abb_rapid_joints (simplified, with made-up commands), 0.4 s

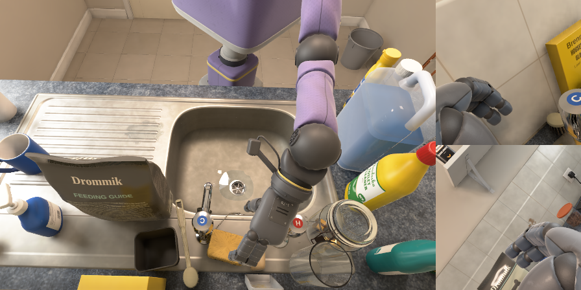R joints 13 22 -16 134 -126 47 -97, 407 -67 1285, 3 100 5, 100 -2 -8, 83, tips 17 -11 104, 26 92 107, 7 92 107. L joints 36 31 17 63 28 -61 5, 585 570 1063, 25 -18 -95, -85 -50 -13, 80, tips 17 8 105, 26 -88 106, 7 -88 106. Torso joints 509. Camera 685 590 1521, -36 -35 -86, -72 69 2
T_ROB_R: MoveAbsJ [13.5,22.1,-15.6,134.2,-126.4,47.0,-97.3], v10, fine, tool0;
T_ROB_R: g_MoveTo 82.6;
T_ROB_R: Set_thumb [16.7,-10.8,104.2];
T_ROB_R: Set_index [26.3,91.7,106.6];
T_ROB_R: Set_middle [7.2,91.7,106.6];
T_ROB_L: MoveAbsJ [35.8,31.3,17.0,63.3,27.9,-60.8,5.2], v10, fine, tool0;
T_ROB_L: g_MoveTo 79.9;
T_ROB_L: Set_thumb [17.1,7.7,104.9];
T_ROB_L: Set_index [26.3,-87.8,106.5];
T_ROB_L: Set_middle [7.2,-87.8,106.5];
Set_torso [508.7];

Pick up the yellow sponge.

T_ROB_L: MoveAbsJ [36.5,25.8,18.6,55.0,20.1,-48.4,14.8], v150, fine, tool0;
T_ROB_L: g_MoveTo 80.2;
T_ROB_L: Set_thumb [16.8,8.2,105.2];
T_ROB_L: Set_index [26.3,-88.4,106.4];
T_ROB_L: Set_middle [7.2,-88.4,106.4];
